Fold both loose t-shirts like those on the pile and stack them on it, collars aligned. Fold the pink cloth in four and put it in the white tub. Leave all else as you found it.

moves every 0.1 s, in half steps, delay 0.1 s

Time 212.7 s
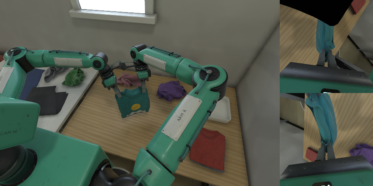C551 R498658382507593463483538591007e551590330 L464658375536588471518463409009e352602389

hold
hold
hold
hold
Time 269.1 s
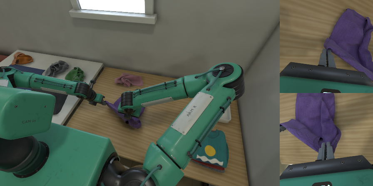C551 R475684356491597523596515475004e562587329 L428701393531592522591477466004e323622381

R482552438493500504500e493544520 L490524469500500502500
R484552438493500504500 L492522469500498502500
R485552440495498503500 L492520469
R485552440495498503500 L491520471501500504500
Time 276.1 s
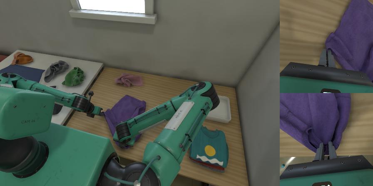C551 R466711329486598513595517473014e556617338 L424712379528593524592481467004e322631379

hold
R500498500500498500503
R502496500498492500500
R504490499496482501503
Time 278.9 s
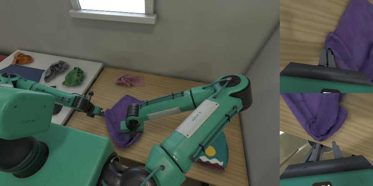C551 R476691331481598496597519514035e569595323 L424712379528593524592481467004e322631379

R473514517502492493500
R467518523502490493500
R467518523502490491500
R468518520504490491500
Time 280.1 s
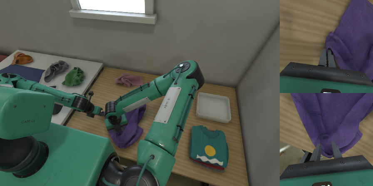C551 R457702345498600500594502533032e538599349 L424712379528593524592481467004e322631379

hold
R501498498502500500500
R503498497
hold
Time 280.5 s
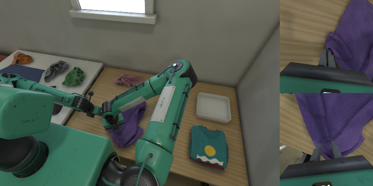C551 R455703346500600500593500536032e534600351 L424712379528593524592481467004e322631379

hold
hold
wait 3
R503498497500516500500
R503498495500532500500e508504498
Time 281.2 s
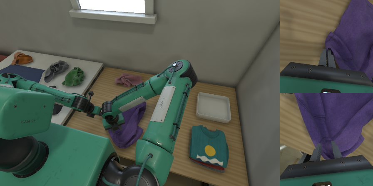C551 R455703346501600500594499534032e534600351 L424712379528593524592480467004e322631379

R500500494500538500500
R500502494500540500500
R500502494500540500500
R500502494500538502500
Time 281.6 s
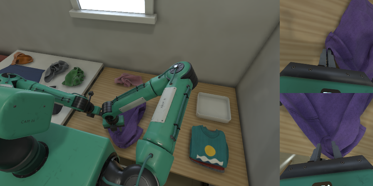C551 R455703345501600500600499506032e535602351 L424712379528593524592480467004e322631379

R500502494500538502500e508508498
R500502494500540500500
R500504494500540500500
R501506496500538500500
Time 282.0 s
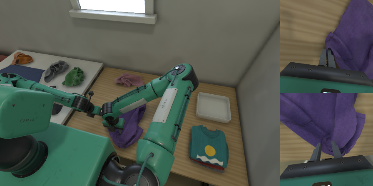C551 R455704345500600500597500477032e536604350 L424712380528593524592481467004e322631379

R501504496502538500500
R501504496502538500497
R501506496500538500500
R499506496500538500500e506514499
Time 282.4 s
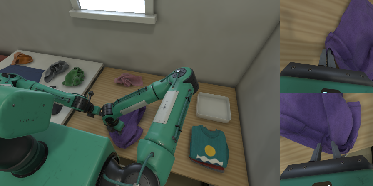C551 R455705344500600500587500450029e537608350 L424712379528593524592480467004e322631379

R499506496500538502500
R501506498500538502500
R501506498500538500500
R501508498500536500500
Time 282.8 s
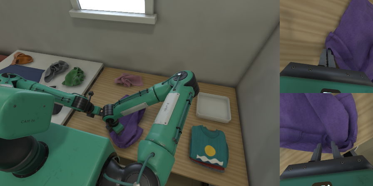C551 R455707344500600500569500428029e539612349 L424712379528593524592480467004e322631379

R501510498500524500500
R501512498e496506501
R500516498
R500518498
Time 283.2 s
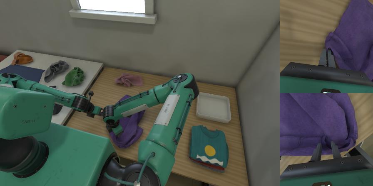C551 R455710344500600500558500418029e539615349 L424712379528593524592481467004e322631379

R501520498
R501518498
R501512498
hold
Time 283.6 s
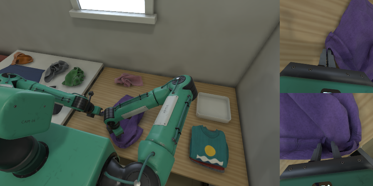C551 R455714344500600500558500419029e538618349 L424712379528593524592481467004e322631379

hold
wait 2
R501498498500500500495
hold
hold
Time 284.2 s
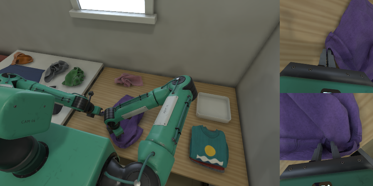C551 R455714344500600500558500419024e538619349 L424712379528593524592480467004e322631379

hold
R500498498502500500494
hold
R501498498500500500500
hold
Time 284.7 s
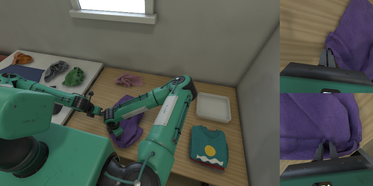C551 R455714344500600500558500419018e538619349 L424712379528593524592481467004e322631379

R502500500500500500495
hold
hold
R500498498
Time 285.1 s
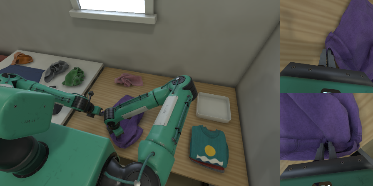C551 R455714344500600500558500419013e538619349 L424712379528593524592481467004e322631379

R500498498500500500493
R501498498500500500493
R501498498500500500495
hold
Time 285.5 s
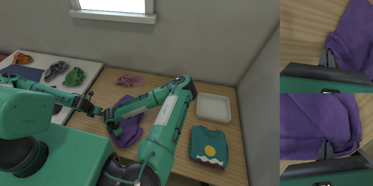C551 R455714344500600500558500419002e538619349 L424712379528593524592480467004e322631379

hold
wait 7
R492488494502498500500
R485476491502494500500
R483470490502494500500
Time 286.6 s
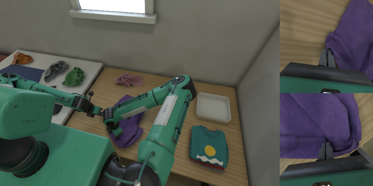C551 R454712343500600500559500419002e538618350 L424712380528593524592481467004e322631379

R483470488502494500500
R484470487502494500500
R485470489502494500500e484476508
R483470490502492500500
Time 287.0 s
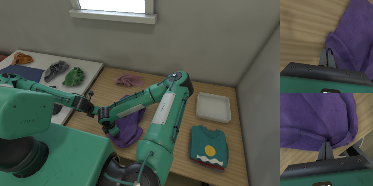C551 R450706341501600502563501422002e534615351 L424712379528593524592480467004e322631379

R483472490502492500500
R485470489504494499500
R485470489504494501500
R484472487502494500500
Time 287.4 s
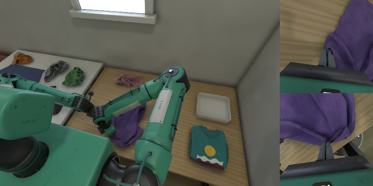C551 R446700340501600504567502426002e530610353 L424712380528593524592480467004e322631379

R485474489502494500500
R490482494
R497492497
hold
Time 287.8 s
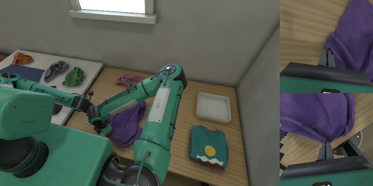C551 R444696338501600505569503428002e527607354 L424712379528593524592480467004e322631379

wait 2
R501500498
hold
R499500496
R489500490500498500500 L495498497
R480502485502494500500 L491500498
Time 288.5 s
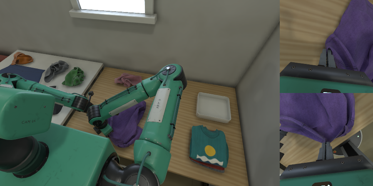C551 R443696338501600505569503428002e527607354 L424712379528593524592481467004e322631379

R473504482504494499500 L487500497
R473508482502494500500 L487500497
R475510484502494500500 L487500499
R480512485502494500500 L489500499
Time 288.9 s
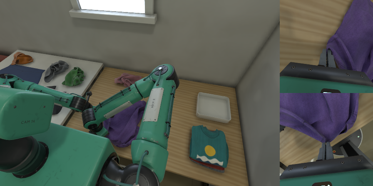C551 R437697335502600507572503431002e520609356 L421712379528593524592480467004e319631377

R480514486502494500500e465508507 L489500499
R482516486501494498500 L487498497
R483520488503494497500 L487498497
R484522487504492499500 L489500497
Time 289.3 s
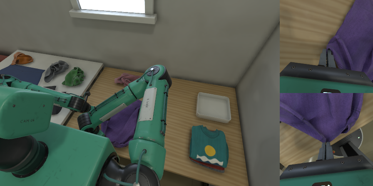C551 R433701332503600508576503435002e513611358 L418712380528593524592481467004e317630376

R487528489506492499500 L489500499
R487532489506492499500 L489500499
R487536491504492499500e484542500 L487500497
R490534492504494499500e495558495 L489500497e491492496
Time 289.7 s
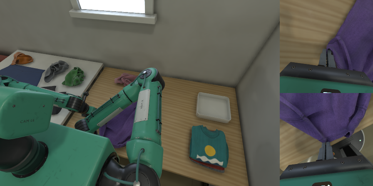C551 R430707331503599512579505439002e505616359 L416712380528593524592480467004e314630374

R494522493502496500500e499540496 L494498500
Re500514498
R501500498
hold
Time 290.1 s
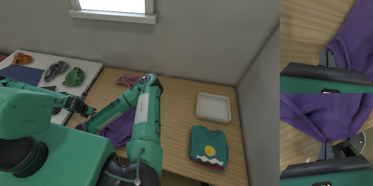C551 R428712330504599513581505441002e504624359 L414713380528593524592481466004e313628373

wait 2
L503500497
hold
L503498497
hold
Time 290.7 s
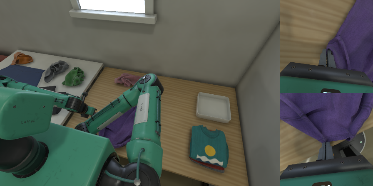C551 R428712330504599513581505441002e505624359 L415713379528593524592481467004e313629373

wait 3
L500498500500500500510
L500498500500500500506
hold
hold
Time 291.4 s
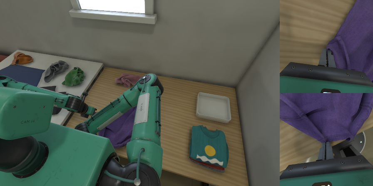C551 R428712330504599513581505441002e505624359 L415713380528593524592480466004e313629373

hold
hold
L501498498500500500508
L500498498
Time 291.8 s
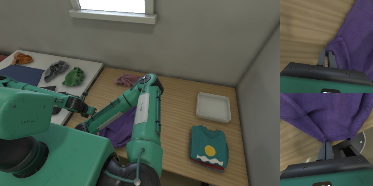C551 R428712330504599513581505441002e505624359 L415713380528593524592480467012e313629373

R500498498
hold
L501498498500500500508
L500498498
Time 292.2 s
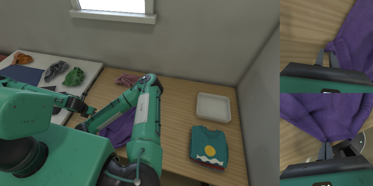C551 R428712330504599513581505441002e505624359 L414713380528593524592480467025e313629373

R504494499502496501500 L498494499495498503503
R508488500502490508500 L496486499485496506500
R513478503503486512500 L496476499479496505503
R520468507503486512500 L495464497477494506500
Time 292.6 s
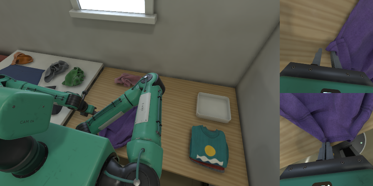C551 R429710330500599514583508445002e507623359 L413711380526595517593480470031e313627374

R525460508503486512500 L493458496477494506503
R527456510503484512500 L493456496477494506500e503466505
R528454512503484512500 L495458495477494506500
R527456510503486512500 L497462495475496506500
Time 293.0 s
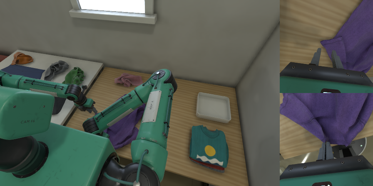C551 R434701333489598516588517456001e519616357 L412702380522598501595479478034e313620374

R522464507501486512500e561466479 L500470494477496506500
R516474504501484512500e555474480 L506478490479494507500
R511486501502488510500e537486484 L511484487482494509503
R506494500 L520486482482494511500
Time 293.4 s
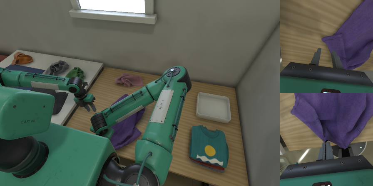C551 R439695334479597515590525466001e531609353 L412697378517597486597481485034e314617376

L530486480482494511500
L537488476482494509500
L545490472484494508500
L552490468484494508500
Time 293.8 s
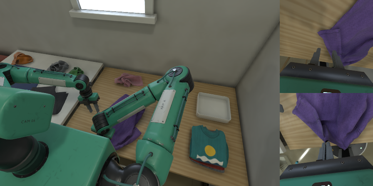C551 R439694335478596516591526467001e533608352 L419694374511596473599486492037e323617382

L558492467482494509500e566506533
L560494466482494509500e572506531
L546496472487496505500
L523498484
